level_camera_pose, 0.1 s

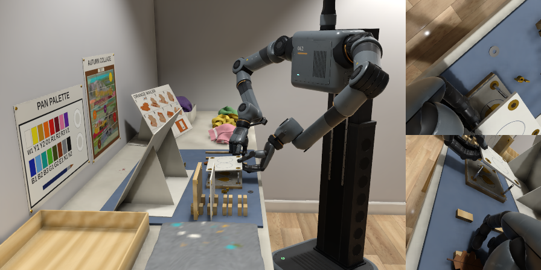R 155 544 1646, -1 100 1, -51 0 -86, 26, tips 18 17 108, 27 76 109, 6 44 75, -13 40 66. L 133 475 1378, -99 11 7, -10 -99 13, 0, tips 17 -40 123, 24 -54 124, 6 -53 125, -13 -51 121. Base. Camera 557, -1 26 97, 100 2 0
R539636661499600501449500414026t500500500i500500500m500500500r500500500 L533619595401511507490401513000t500500500i500500500m500500500r500500500 B500500500

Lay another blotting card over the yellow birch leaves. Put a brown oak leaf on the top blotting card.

R539636661499600501449500414027i500500499r500500499 L533621595401511507490401513000t504469484i498523488m500511494r500503499
